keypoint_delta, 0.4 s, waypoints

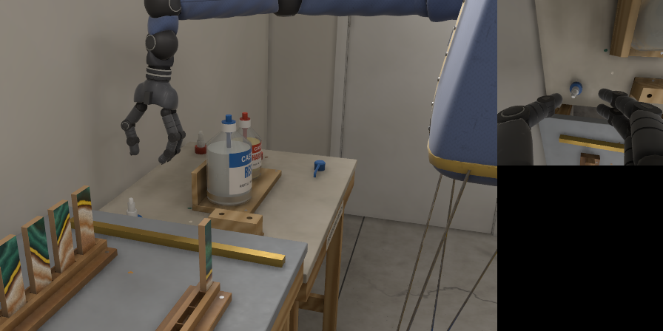R -241 482 1368, -14 98 -10, 94 10 -33, 62, tips 0 -43 177, 15 42 178, -15 41 178. Base. Camera 667, 0 36 93, 100 0 0

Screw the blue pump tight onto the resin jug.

R444552444521510469532499573t500500500i500500501m500500500 B500500500
